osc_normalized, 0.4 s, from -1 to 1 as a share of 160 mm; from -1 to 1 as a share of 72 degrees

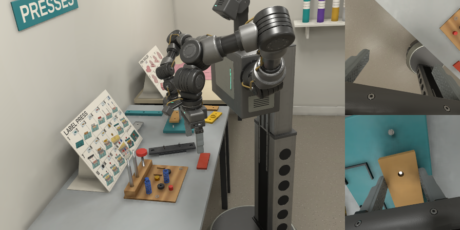R 273 -444 833, -1 0 -100, 91 -42 -1, 54. L 414 434 1168, 0 0 -100, 0 -100 0, 110. Base. Camera 695 1442 1759, -19 -88 -43, -96 25 -9

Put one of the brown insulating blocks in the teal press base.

[0.002, 0.000, -0.060, 0.000, 0.000, 0.000, 0.19, 0.000, 0.000, 0.000, 0.000, 0.000, 0.000, -1.00, 0.000, 0.000, 0.000]
